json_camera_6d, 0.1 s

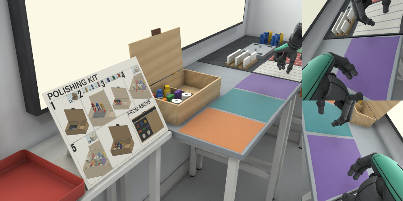R 715 -213 1665, -1 90 43, -98 7 -16, 36, tips 15 21 124, 24 72 125, 6 72 125, -10 40 66, -21 39 60. L 598 -143 1514, -1 91 42, 19 42 -89, 35, tips 15 -22 124, 23 -72 125, 7 -72 125, -10 -40 66, -21 -39 60. Base. Camera 1439, 0 -91 -42
{"right": {"position": [0.715, -0.213, 1.665], "rotation": [0.175, 0.422, -0.890, -0.985, 0.067, -0.161], "gripper": 0.036, "thumb": [0.015, 0.021, 0.124], "index": [0.024, 0.072, 0.125], "middle": [0.006, 0.072, 0.125], "ring": [-0.010, 0.040, 0.066], "little": [-0.021, 0.039, 0.060]}, "left": {"position": [0.598, -0.143, 1.514], "rotation": [0.982, -0.073, 0.172, 0.187, 0.418, -0.889], "gripper": 0.035, "thumb": [0.015, -0.022, 0.124], "index": [0.023, -0.072, 0.125], "middle": [0.007, -0.072, 0.125], "ring": [-0.010, -0.040, 0.066], "little": [-0.021, -0.039, 0.060]}, "base": [0.000, 0.000, 0.000]}

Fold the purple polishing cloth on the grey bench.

{"right": {"position": [0.716, -0.202, 1.668], "rotation": [0.175, 0.422, -0.889, -0.985, 0.067, -0.161], "gripper": 0.035, "thumb": [0.015, 0.021, 0.125], "index": [0.024, 0.071, 0.125], "middle": [0.007, 0.072, 0.125], "ring": [-0.010, 0.041, 0.066], "little": [-0.021, 0.039, 0.060]}, "left": {"position": [0.599, -0.132, 1.518], "rotation": [0.982, -0.073, 0.172, 0.186, 0.418, -0.889], "gripper": 0.035, "thumb": [0.015, -0.022, 0.124], "index": [0.024, -0.072, 0.126], "middle": [0.007, -0.072, 0.125], "ring": [-0.010, -0.040, 0.066], "little": [-0.021, -0.039, 0.060]}, "base": [0.000, 0.000, 0.000]}
